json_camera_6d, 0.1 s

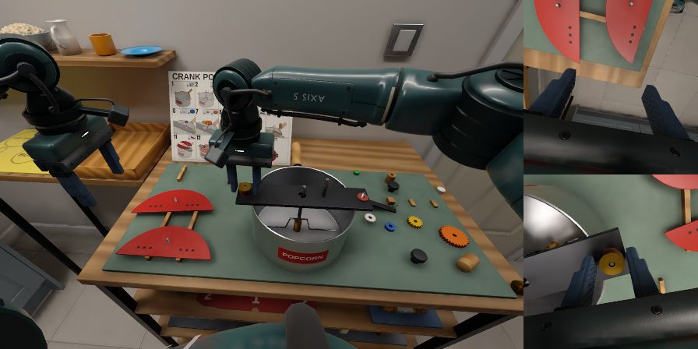R -35 25 457, -1 76 65, -99 -10 11, 36. L -303 16 413, 1 76 65, -8 65 -76, 78. Base. Head 9 41. Camera 1313, 0 -76 -65
{"right": {"position": [-0.035, 0.025, 0.457], "rotation": [-0.146, 0.640, -0.754, -0.989, -0.098, 0.108], "gripper": 0.036}, "left": {"position": [-0.303, 0.016, 0.413], "rotation": [0.997, 0.044, -0.063, -0.076, 0.650, -0.756], "gripper": 0.078}, "base": [0.000, 0.000, 0.000], "head": [0.159, 0.708]}

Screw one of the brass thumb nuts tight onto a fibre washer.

{"right": {"position": [-0.035, 0.024, 0.458], "rotation": [-0.112, 0.641, -0.759, -0.994, -0.076, 0.083], "gripper": 0.036}, "left": {"position": [-0.302, 0.016, 0.413], "rotation": [0.997, 0.044, -0.063, -0.076, 0.650, -0.756], "gripper": 0.078}, "base": [0.000, 0.000, 0.000], "head": [0.159, 0.708]}
